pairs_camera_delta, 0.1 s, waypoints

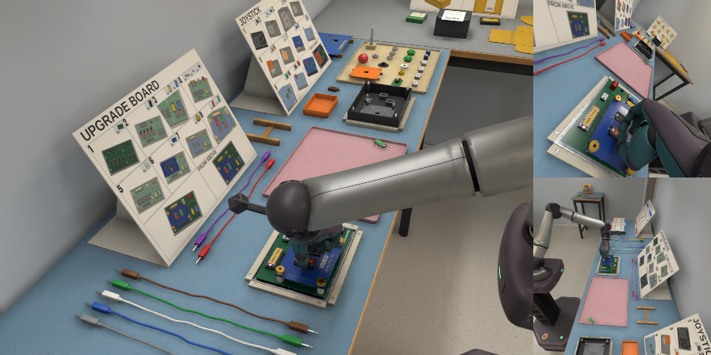R 73 149 924, 3 82 57, 39 -54 75, 0, tips 18 40 107, 19 52 109, 6 44 74, -10 40 66, -21 39 60. Base. Camera 693, -3 -82 -57

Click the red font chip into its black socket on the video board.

position x=+0 y=+2 z=+4 rotation rx=+0.3 ry=+0.3 rz=+0.4 grip=+1 thumb thumb_x=+0 thumb_y=+1 thumb_z=-2 index index_x=+0 index_y=-3 index_z=-2 middle middle_x=+0 middle_y=+0 middle_z=-3 ring ring_x=+0 ring_y=+0 ring_z=-3 little little_x=+0 little_y=+0 little_z=-3 | base forward=+0 left=+0 turn_left=+0.0
